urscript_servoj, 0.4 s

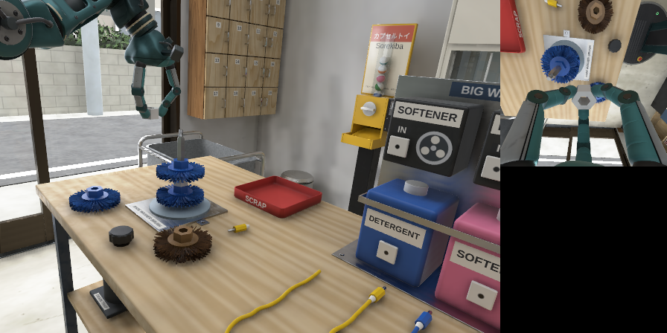R joints -29 27 91 -31 -91 -135, 526 180 250, -1 0 -100, -91 41 1, 28, tips 0 -21 152, 19 11 152, -20 12 152. Torso joints 842. Base. Camera 182 -497 366, 66 69 -30, 73 -68 7
servoj([-0.4997, 0.4767, 1.5832, -0.5337, -1.5915, -2.3635])
rq_move(207)
set_thumb([0.000, -0.021, 0.152])
set_index([0.019, 0.011, 0.152])
set_middle([-0.020, 0.012, 0.152])
set_torso([0.842])
set_base([0.000, 0.000, 0.0000])

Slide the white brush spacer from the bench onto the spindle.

servoj([-0.4309, 0.6596, 1.2110, -0.5534, -1.4336, -2.2455])
rq_move(233)
set_thumb([0.000, 0.000, 0.142])
set_index([-0.007, -0.004, 0.136])
set_middle([0.006, -0.004, 0.136])
set_base([0.000, 0.000, 0.0001])
